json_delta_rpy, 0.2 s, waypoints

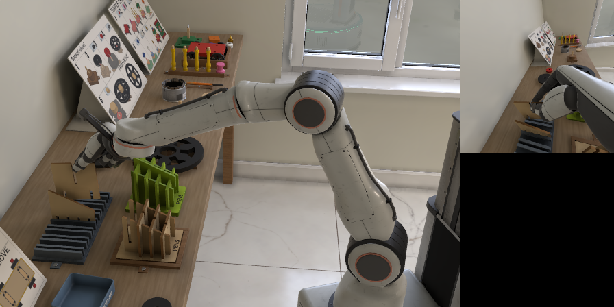R 641 -499 179, 64 -28 -72, -40 -92 0, 0, tips 21 56 176, 23 76 178, 9 62 94, -13 58 83, -30 58 75. Base. Camera 635 891 1023, -23 -82 -52, -96 26 1

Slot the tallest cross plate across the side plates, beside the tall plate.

{"arm": {"position": {"x": -9.6, "y": 2.6, "z": 40.0}, "rotation": {"roll": 0.9, "pitch": 1.9, "yaw": 7.7}, "thumb": {"thumb_x": 4.3, "thumb_y": 30.7, "thumb_z": -13.1}, "index": {"index_x": 5.9, "index_y": -30.0, "index_z": -14.8}, "middle": {"middle_x": 0.0, "middle_y": 0.0, "middle_z": -3.4}, "ring": {"ring_x": -1.0, "ring_y": 0.9, "ring_z": -3.4}, "little": {"little_x": 0.1, "little_y": 0.8, "little_z": -2.5}}, "base": {"forward": 0.5, "left": -0.3, "turn_left": 0.0}}
